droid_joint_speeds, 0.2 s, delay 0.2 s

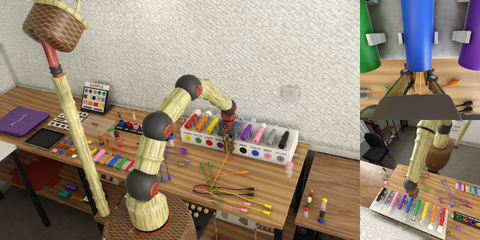R joints 7 36 30 71 0 44 -9, 693 -86 57, -2 0 -100, 3 -100 0, 12. Torso joints 246. Base. Camera -702 -671 1319, 70 44 -57, 46 -88 -11

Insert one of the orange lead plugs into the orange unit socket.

[0.00, 0.03, -0.01, -0.04, 0.02, -0.02, -0.01, 1.00, 0.000, 0.000, 0.000, 0.00]
